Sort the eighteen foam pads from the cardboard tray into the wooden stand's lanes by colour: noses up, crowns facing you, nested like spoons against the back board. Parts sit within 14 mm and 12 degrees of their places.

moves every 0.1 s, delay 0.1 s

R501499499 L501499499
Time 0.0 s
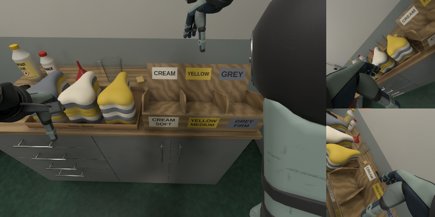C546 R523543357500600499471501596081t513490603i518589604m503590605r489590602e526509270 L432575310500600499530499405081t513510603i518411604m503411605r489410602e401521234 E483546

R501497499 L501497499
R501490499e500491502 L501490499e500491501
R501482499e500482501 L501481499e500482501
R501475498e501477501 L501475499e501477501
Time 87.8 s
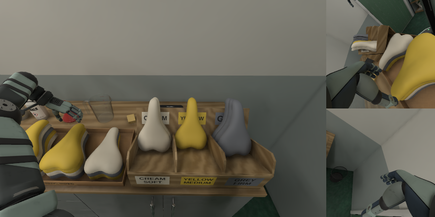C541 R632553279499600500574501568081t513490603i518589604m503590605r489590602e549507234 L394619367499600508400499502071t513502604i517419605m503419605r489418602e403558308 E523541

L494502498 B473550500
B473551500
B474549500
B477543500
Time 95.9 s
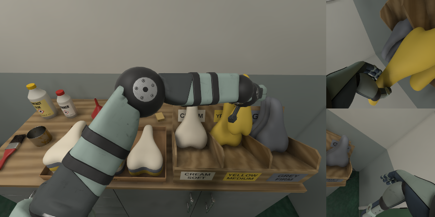C541 R633552279500600500574500567081t513490603i518589604m503590605r489590602e551507235 L579584368503550586400498504027t512480604i518441605m504441605r490442602e489539306 E523541

Lt502482495r501504499
L498500499
L497499500
hold
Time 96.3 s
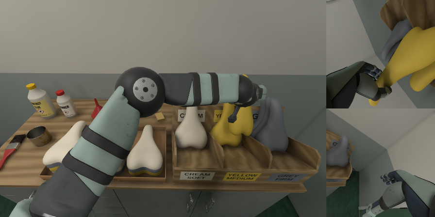C541 R633553279500600500574500567081t513490603i518589604m503590605r489590602e551507235 L579585368503550586400498504027t513480604i518441605m504442605r490444602e489539306 E523541

hold
L498499499
hold
L498504498
L497511497501499500500
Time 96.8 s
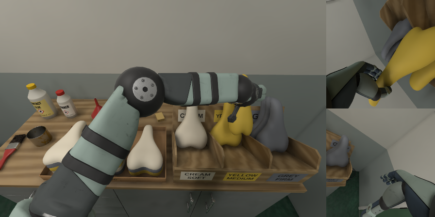C541 R633552279500600500574500567081t513490603i518589604m503590605r489590602e551507235 L579584368503550586400498504026t513480604i518441605m504442605r490444601e489539306 E523541

L495523495501499501500
L494535492501500501500
L494543492502500501500
L494544495e505521509
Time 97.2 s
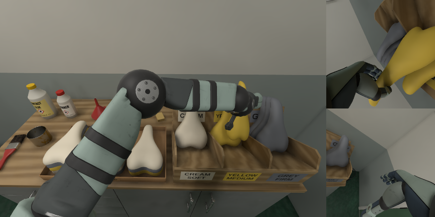C541 R633552279500600500574500567081t513490603i518589604m503590605r489590602e551507235 L578594366502549587400497504026t513480604i518441605m504442605r490444601e490541307 E523541

L495538500e504521509
L497526507e504518507
L498516510e504515505
L498510509e503513505
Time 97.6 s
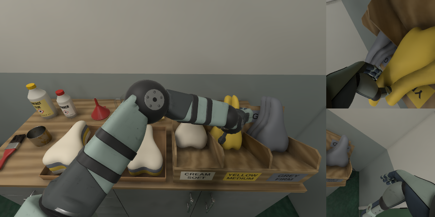C541 R633552279500600500574500567081t513490603i518589604m503590605r489590602e551507235 L576610367501548588400496503026t513480604i518441605m504442605r490444601e491549310 E523541

L498505506501500500500t500491498i499506499m500502500r500501500
L498501503t500501500i500500501m500501500r500500501
Li500499500m500499500r500499500
L499499499
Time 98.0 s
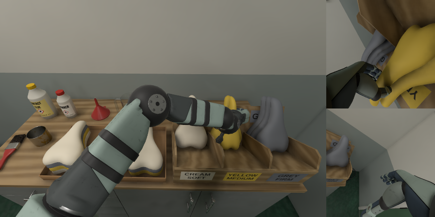C541 R633552279500600500574500567081t513490603i518589604m503590605r489590602e551507235 L576613370501547588400496503028t514481604i518440606m504442605r490443602e492552311 E523541

Lt500500499i500499500m500498500r500498499
Lt500501500i500499500r500498500
Lt500504500i500495500m500495500r500495500
Lt499509500i500491499m500492500r500490501
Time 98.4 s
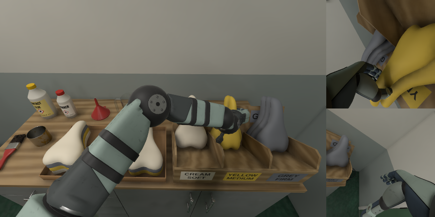C541 R633552279500600500574500567081t513490603i518589604m503590605r489590602e551507235 L576613370501547588400496503031t514483604i518438606m504440605r490442601e492552311 E523541

Lt499511500i500489499m500489500r500487500
Lt499512500i500489500m500488500r499486500
Lt500509500i500492500m500490500r499489500
hold
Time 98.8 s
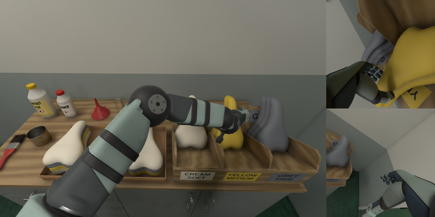C541 R633552279500600500574500567081t513490603i518589604m503590605r489590602e551507235 L577613370501547588400496503053t513493604i518427605m504429605r490429602e492552311 E523541

hold
hold
hold
hold
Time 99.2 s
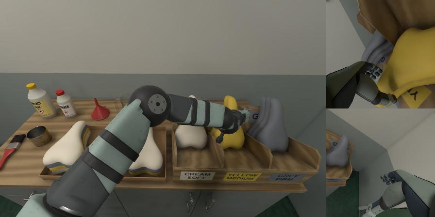C541 R633552279500600500574500567081t513490603i518589604m503590605r489590602e551507235 L577613370501547588400496503063t513499604i518423605m504423605r489422602e492552311 E523541

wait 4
L498499499
hold
hold
L498492494
L496485487t500504500i500496500m500496500r500496500
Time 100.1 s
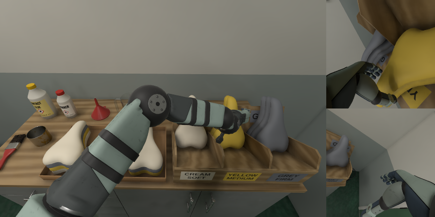C541 R633552279500600500574500567081t513490603i518589604m503590605r489590602e551507235 L576613369501547588400496503063t513499604i518423605m504423605r489422602e492552311 E523541

L490479481499500500500
L481478479
L464485486497499500500
L450495496496499500500e458482511
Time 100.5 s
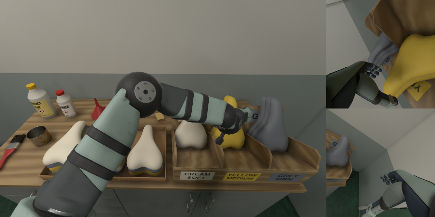C541 R633552279500600500574500567081t513490603i518589604m503590605r489590602e551507235 L568604362501549587400496503071t513503604i518419605m504419605r489418602e484541311 E523541

L443501502495500500500e451487513
L443502503494500500500e449490510
L443501503493499500500e448492507
L444500501493500500500e446495504
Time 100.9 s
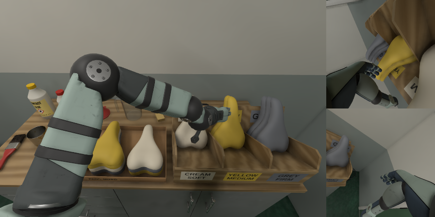C541 R633552279500600500574500568081t513490603i518589604m503590605r489590602e551507234 L548605362501555583400497503071t513503604i518419605m504419605r489418602e468536314 E523541

L445500501493500500500e444499501
L444501502492499500500
L444501503492499500500
L444501503492500500500
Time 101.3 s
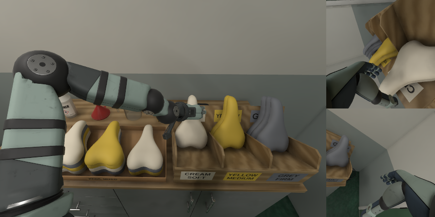C541 R633552279500600500574500567081t513490603i518589604m503590605r489590602e551507235 L524606363500564577400498503071t513503604i518419605m504419605r489418602e444535314 E523541

L444501502492500501500
L444501502491499501500e447515485
L445502502491499500500
L445502503491499500500
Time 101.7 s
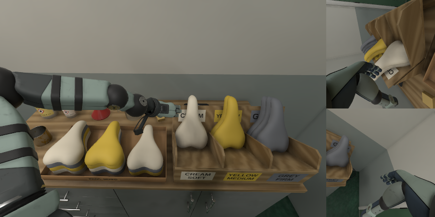C541 R633552279500600500574500568081t513490603i518589604m503590605r489590602e552507235 L501607364500573568400498503071t513503604i518419605m504419605r489418602e420540308 E523541

L445502503491500500500
L445501502491499501500
L445502502491499501500e468530481
L445502503490499500500e472538485
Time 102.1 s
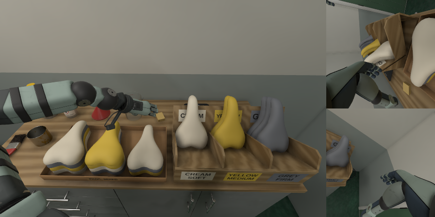C541 R633552280500600500574500567081t513490603i518589604m503590605r489590602e552507235 L474609365500583556400498503071t513503604i518419605m504419605r489418602e398553297 E523541

L445503503490499500500e479536488
L445503502490499501500e487530492
L445503502490499501500e493523496
L444504502490499501500e498512499
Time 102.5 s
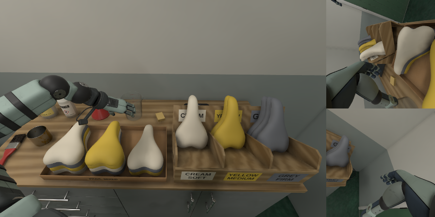C541 R633552280500600500574500567081t513490603i518589604m503590605r489590602e552507235 L451610366501590543400500502071t513503604i518419605m504419605r489418602e391568292 E523541

L445504503490499501500
L445505503490499501500
L445507503489500502500
L446508503489500502500
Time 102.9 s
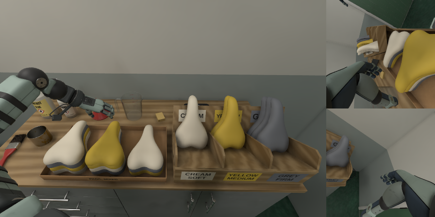C541 R633552280500600500574500567081t513490603i518589604m503590605r489590602e552507235 L431613366501595531400501502071t513503604i518419605m504419605r489418602e391568293 E523541

L447509503489499501500e525466521
L447511503490499501500e533470527
L448512503491499501500e532487530
L454517502491500501500e524508527
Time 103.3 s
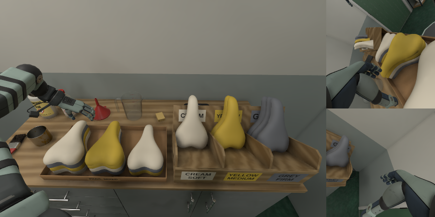C541 R633552280500600500574500567081t513490603i518589604m503590605r489590602e552507235 L405619368501599514400501501071t513503604i518419605m504419605r489418602e403556304 E523541

L467518500493500501500e512518518
L480517498496500501500e503518508
L492510498
L499503498
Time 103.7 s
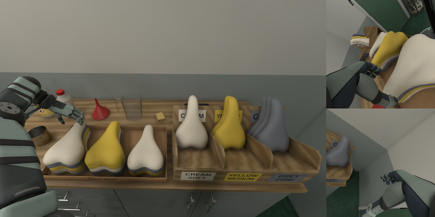C541 R633552279500600500574500567081t513490603i518589604m503590605r489590602e552507234 L395626368500600507400500501071t513503604i518419605m504419605r489418602e406562309 E523541

hold
hold
hold
hold
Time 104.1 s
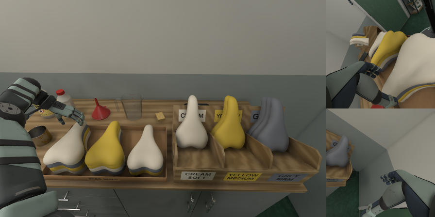C541 R633552280500600500574500567081t513490603i518589604m503590605r489590602e552507235 L395626368500600507400500501071t513503604i518419605m504419605r489418602e406562309 E523541

L501499497
L502499497
L503498497
hold
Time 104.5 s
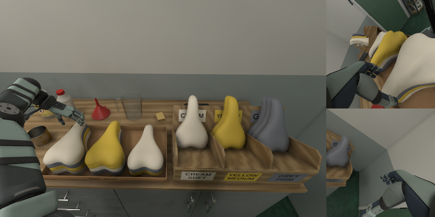C541 R633552279500600500574500567081t513490603i518589604m503590605r489590602e552507235 L395626368500600507400500501071t513503604i518419605m504419605r489418602e406561308 E523541

hold
hold
L500506498
L500513498500500499500
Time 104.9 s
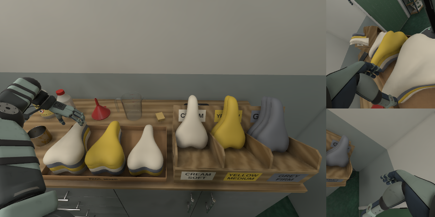C541 R633552280500600500574500567081t513490603i518589604m503590605r489590602e552507235 L395627368500600507400500501071t513503604i518419605m504419605r489418602e406562308 E523541

L501519498501500499500
L501521498501501499500t500497500i500503500m500502500r500502500
L501518497501501499500t500496501m500501501r500503500
L501511497501500499500t500489501i500507501m500503500r500503500
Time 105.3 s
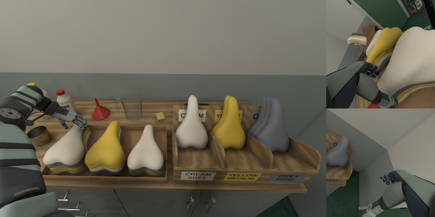C541 R633552280500600500574500567081t513490603i518589604m503590605r489590602e552507235 L395635367501600508400501502069t513501604i518420605m504420605r489419602e405566308 E523541

L501504498t500498500i500502500m500501500
Lm500502500
Li500498500
Lt500502500
